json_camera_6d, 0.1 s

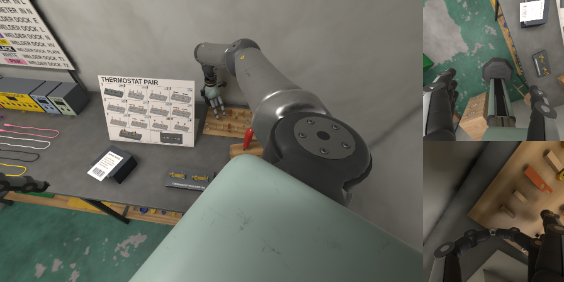R -1 -186 942, 2 63 78, 58 62 -52, 7, tips 0 -14 128, 23 87 140, 0 11 130, -23 92 138. L -335 120 244, 0 61 79, 62 -62 48, 126, tips 0 76 145, 23 -74 147, 0 -74 147, -23 -74 147. Base. Head -52 52. Camera 670, 0 -61 -79
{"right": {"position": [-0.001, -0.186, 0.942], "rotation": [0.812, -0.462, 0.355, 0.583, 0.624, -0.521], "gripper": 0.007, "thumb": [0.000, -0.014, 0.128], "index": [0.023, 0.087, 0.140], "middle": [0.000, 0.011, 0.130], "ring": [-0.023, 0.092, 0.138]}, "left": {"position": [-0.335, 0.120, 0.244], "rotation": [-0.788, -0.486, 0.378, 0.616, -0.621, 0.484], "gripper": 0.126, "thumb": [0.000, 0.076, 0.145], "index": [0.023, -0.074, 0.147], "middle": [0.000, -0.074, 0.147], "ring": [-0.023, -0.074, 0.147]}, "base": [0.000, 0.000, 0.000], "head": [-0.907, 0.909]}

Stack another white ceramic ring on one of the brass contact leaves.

{"right": {"position": [0.010, -0.183, 0.903], "rotation": [0.682, -0.579, 0.447, 0.731, 0.521, -0.441], "gripper": 0.000, "thumb": [0.000, -0.013, 0.127], "index": [0.023, 0.087, 0.140], "middle": [0.000, 0.009, 0.128], "ring": [-0.023, 0.094, 0.137]}, "left": {"position": [-0.335, 0.121, 0.244], "rotation": [-0.788, -0.487, 0.377, 0.615, -0.623, 0.483], "gripper": 0.126, "thumb": [0.000, 0.076, 0.145], "index": [0.023, -0.074, 0.147], "middle": [0.000, -0.074, 0.147], "ring": [-0.023, -0.074, 0.147]}, "base": [0.000, 0.000, 0.000], "head": [-0.907, 0.909]}
